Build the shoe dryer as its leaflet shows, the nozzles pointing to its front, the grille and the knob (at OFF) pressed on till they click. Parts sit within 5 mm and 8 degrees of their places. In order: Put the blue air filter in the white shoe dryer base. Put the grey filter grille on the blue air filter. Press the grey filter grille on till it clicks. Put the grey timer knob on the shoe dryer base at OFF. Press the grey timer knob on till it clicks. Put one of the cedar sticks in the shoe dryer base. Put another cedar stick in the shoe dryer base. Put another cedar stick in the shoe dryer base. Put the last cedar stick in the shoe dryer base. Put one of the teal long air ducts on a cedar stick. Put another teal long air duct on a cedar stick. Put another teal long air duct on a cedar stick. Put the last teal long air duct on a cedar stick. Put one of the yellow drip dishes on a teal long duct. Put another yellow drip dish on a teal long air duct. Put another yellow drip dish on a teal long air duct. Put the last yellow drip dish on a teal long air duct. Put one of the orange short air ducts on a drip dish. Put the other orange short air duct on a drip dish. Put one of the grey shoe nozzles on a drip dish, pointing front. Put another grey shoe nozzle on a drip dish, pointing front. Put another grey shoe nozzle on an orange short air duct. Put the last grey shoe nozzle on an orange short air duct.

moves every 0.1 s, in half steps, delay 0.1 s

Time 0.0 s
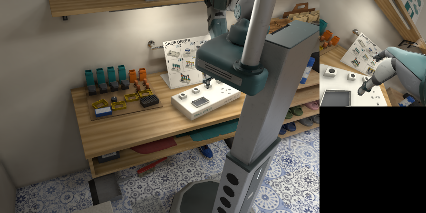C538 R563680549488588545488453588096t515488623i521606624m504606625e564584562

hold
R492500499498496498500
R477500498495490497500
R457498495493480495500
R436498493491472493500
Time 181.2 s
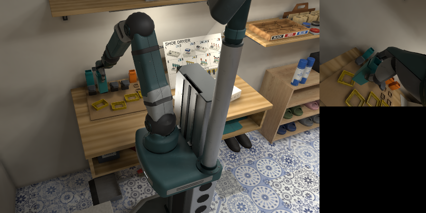C538 R423684546489599509451487586030t516526624i524571625m507571625e483581464

R493504402498488500500
R495504424498490500500
R495502450498494500500
R496502474
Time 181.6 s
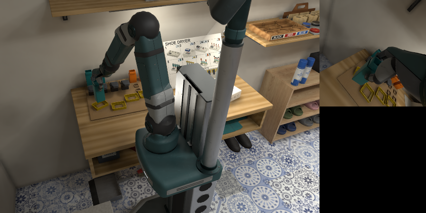C538 R423685528488599508444487582030t516526624i524571625m507571625e488576453

hold
hold
hold
hold
hold
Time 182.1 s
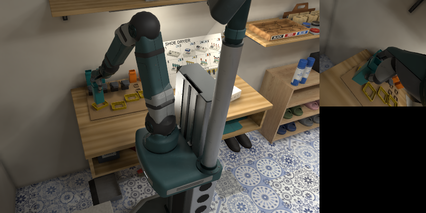C538 R422685526488599507444488582030t516526624i524571625m507571625e488576452

B498500500
R500500498500500500500 B494500500
B487500500
B480500500
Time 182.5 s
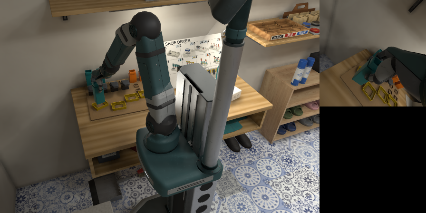C538 R424685526488599507444488582030t516526624i524571625m507571625e489576452

R502498502 B473500500
B467500500
B460500500
Rt504529489 B455500500
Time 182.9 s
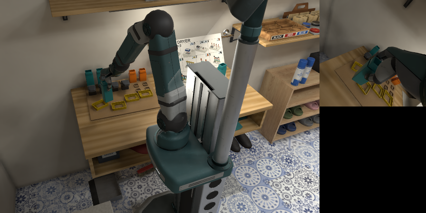C538 R435685531488599507444488582030t516526624i524571625m507571625e500576456

B449500500
B444500501
B440500501
B437500500
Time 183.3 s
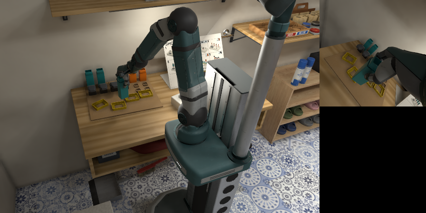C538 R460685540488599507443488582030t516526624i524571625m507571625e526576466

B434500500
B431500500
B428500501
B427500501
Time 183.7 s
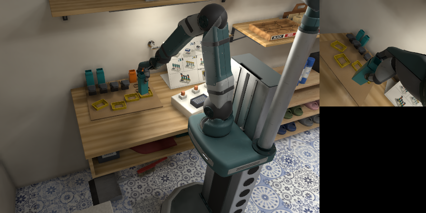C538 R483685550488599507443488582030t516526624i524571625m507571625e546576474

B427500500
B427500500
B427500500
B429500501
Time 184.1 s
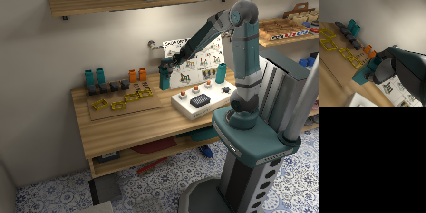C538 R513685561488599506443488581030t516526624i524571625m507571625e575576485

B431500500
B434500500
B437500500
B441500501
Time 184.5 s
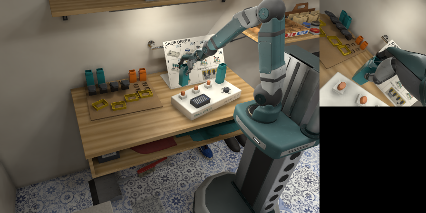C538 R543685573487599506443488581030t516526624i524571625m507571625e609576499

B446500501
B451500500
B456500500
B461500500
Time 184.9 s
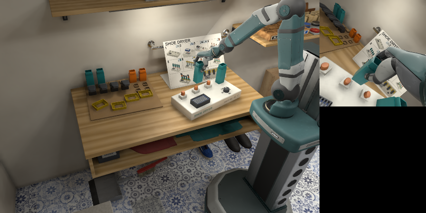C538 R563685581487599506443488581030t516526624i524571625m507571625e630576507

B467500500
B474500500
B482500500
B489500500
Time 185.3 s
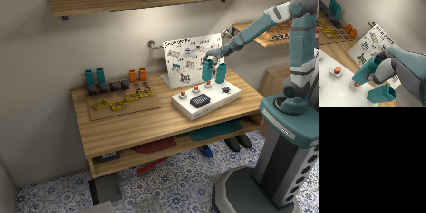C538 R574685585487599506443488581030t516526624i524571625m507571625e640576511

B495500500
hold
hold
R506516499
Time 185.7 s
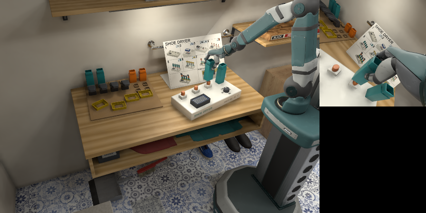C538 R575685586488599506443488581030t516526624i524571625m507571625e642576511

R510530498502500498500
R508536499
R504534497
R500520500500500500500
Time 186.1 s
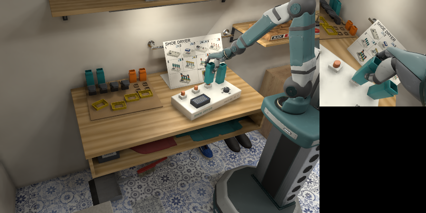C538 R577691585488599507443488581030t516526624i524571625m507571625e640577514

R500506500
hold
hold
R500502500
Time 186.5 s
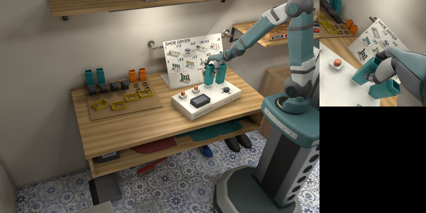C538 R577693585488599507443488581030t516526624i524571625m507571625e638578516

R500506500
R502506500
R502506500
R500508500
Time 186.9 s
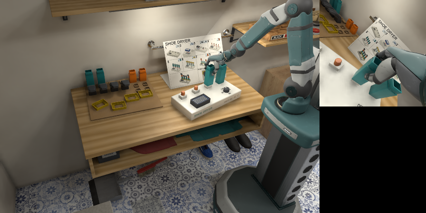C538 R577694585488599507443488581030t516526624i524571625m507571625e638578516

R500508500
R500506500
hold
hold
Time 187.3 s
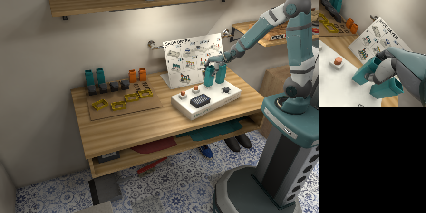C538 R577695585488599507443488581030t516526624i524571625m507571625e637578517

hold
R500508500t502529489
R500516500
R500520500
R500518500
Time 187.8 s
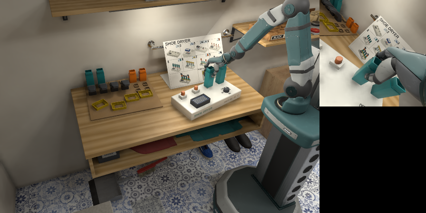C538 R577697585488599507443488581030t516526624i524571625m507571625e636579518

R500512500
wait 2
Rt501515496i499492499m500493498
Rt500499500i500499500m500499500
Rt500498500i500502500m500502500
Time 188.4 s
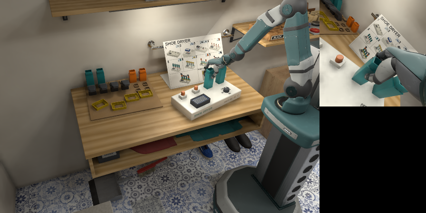C538 R577699585488599507443487581032t516525624i524572625m507572625e635580520

Rt500496500i500504500m500504500
Rt500493500i500506500m500506500
Rt500493500i500505500m500505500
Rt500496500i500501500m500501500
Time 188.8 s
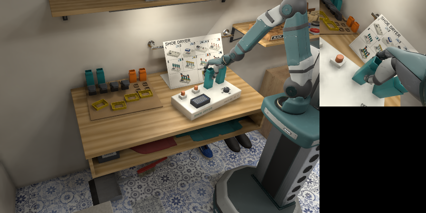C538 R577700585488599507443488581044t516518624i524577625m507577625e635580520

hold
R500490500
R500474500
R500458500
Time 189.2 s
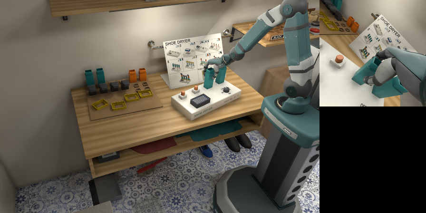C538 R577698585488599507443488581045t516517624i524577625m507577625e635580520

R500448500
R500436500
R500422500
R499428518500504502500t500498500i500502500m500502500
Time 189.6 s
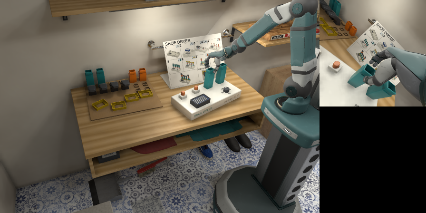C538 R577686585488599507443488581044t515517624i524577625m507577625e641576513

R496454547501510504500
R493488576501516508500
R492514593500518510500
R494528596500520512500
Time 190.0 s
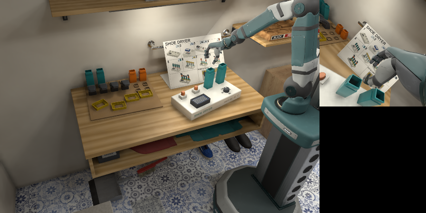C538 R575679599484598508452485587048t515515624i524578625m507579625e641577516

R494532596502520512500
R494532594502518512500
R495530590502518512500
R497524576502514510500
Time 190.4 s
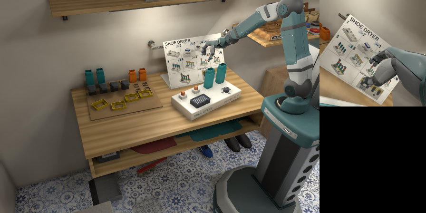C538 R573685619477597511466481592048t515515624i524578625m507579625e634584530

R499518555501510508500
R500510533501506506500
hold
hold
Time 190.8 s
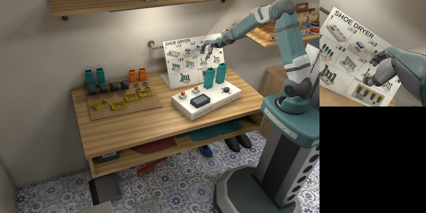C538 R573688627474596513471480594048t515515624i524578625m507579625e632588536

hold
hold
R500502500500500500500
B503500500
R500500500 B510500500
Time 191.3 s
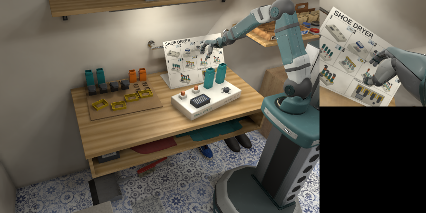C538 R573688627474596513471480594048t515515624i524578625m507579625e631588536

B518500500
R498500498 B525500500
B531500500
B538500500
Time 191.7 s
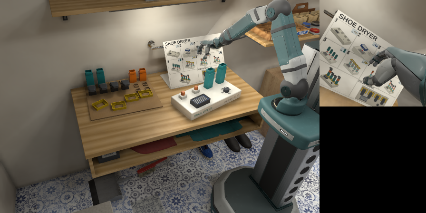C538 R565688624474596513471480594048t515515624i524578625m507579625e622588532

B544500500
B550500500
B555500500
B560500501
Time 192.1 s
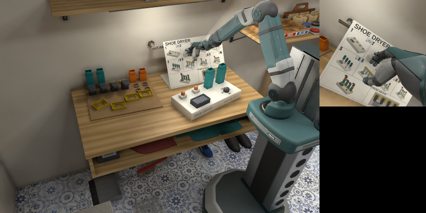C538 R547688617474596513471480594048t515515624i524578625m507579625e603588524

B563500501
B566500500
B570500500
B572500500
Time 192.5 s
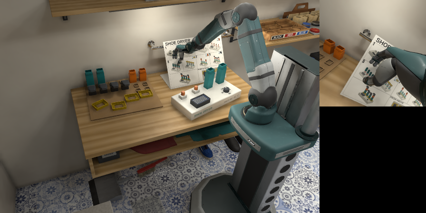C538 R521688607474596513471480594048t515515624i524578625m507579625e576588514

B573500500
B573500500
B572500500
B571500501
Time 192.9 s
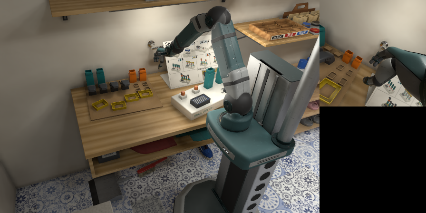C538 R492688595474596513471480594048t515515624i524578625m507579625e547588502

B569500501
B568500500
B565500500
B561500500
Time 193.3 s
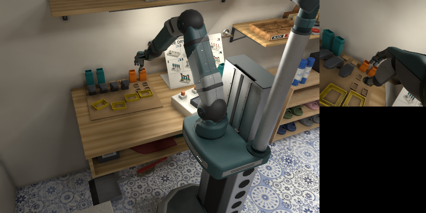C538 R464688584474596513471480594048t515515624i524578625m507579625e520588491

B555500500
B550500500
B545500500
B540500500
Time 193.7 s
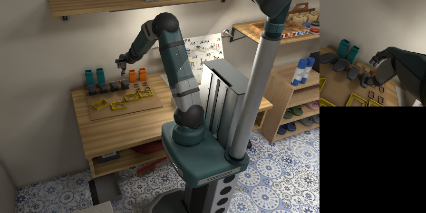C538 R444688576474596513471480594048t515515624i524578625m507579625e504588485

B533500500
B526500500
B519500500
B512500500
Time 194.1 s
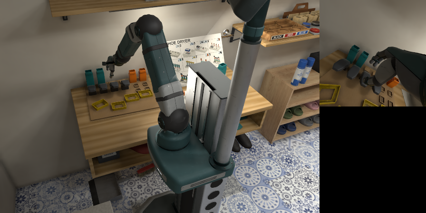C538 R430688570474596513471480594048t515515624i524578625m507579625e488588479

hold
hold
hold
R493502516 B500500500
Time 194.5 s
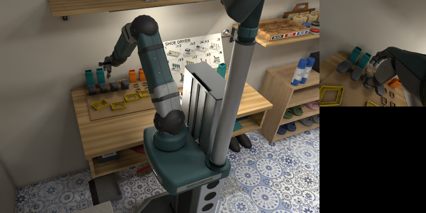C538 R428688570474596513471480594048t515515624i524578625m507579625e487588478

R481506532
R469510556
R460512572500502502500
R455514581
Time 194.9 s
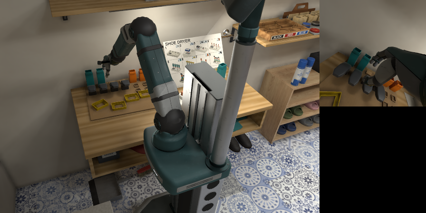C538 R423690578474596512471480594048t515515624i524578625m507579625e483595486

R454514585
R458514583500502502500
R460514574
R470510558
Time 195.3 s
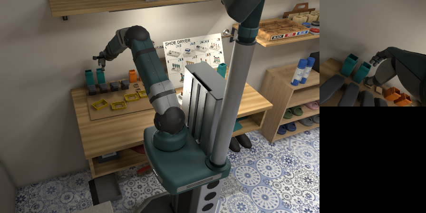C538 R413693595473596512473481594048t515515624i524578625m507579625e476609497

R480506538
R491502520
hold
hold
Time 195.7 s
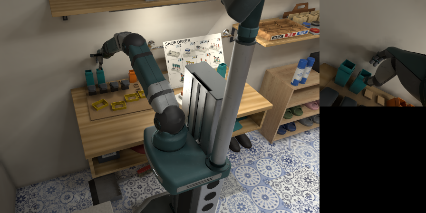C538 R409694603473596512473480594048t515515624i524578625m507579625e475614500

hold
R498520498
R498544498500500502500
R498564500
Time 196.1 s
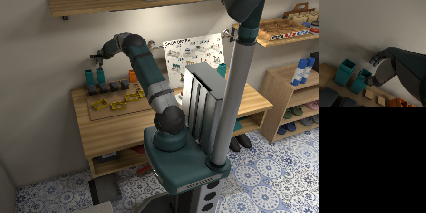C538 R409697602473595513473480594048t515515624i524578625m507579625e474615500

R500570500
R500562500
R500546500
R500524500
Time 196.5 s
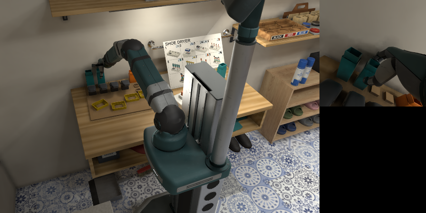C538 R409710603472595513473480594048t515515624i524578625m507579625e473622504

hold
hold
Rt500506500i500494500m500494500
Rt500512500i500488500m500488500
Rt500512500i500488500m500488500
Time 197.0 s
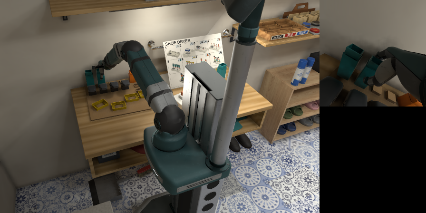C538 R409712603472595513473479594042t515518624i524575625m507575625e472623504

Rt500503500i500498500m500499500
Rt501514497i499496498m499496498
Rt502526492i498490496m499491495
Rt503529490i498487496m499487495
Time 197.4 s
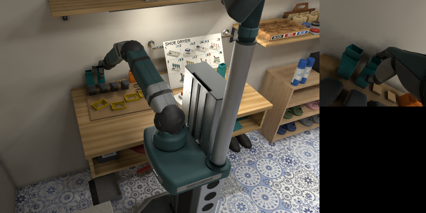C538 R409712603472595513473480594032t515523624i524571625m506571625e472623504

Rt503530490i498484496m499485495
Rt503529490
hold
Rm500486495
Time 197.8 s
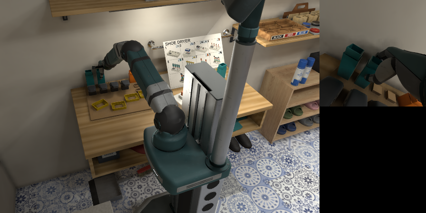C538 R409712602472595513473480594031t515524624i523570625m506570625e472623504

R500496500
R500482500
R502464500
R502440500
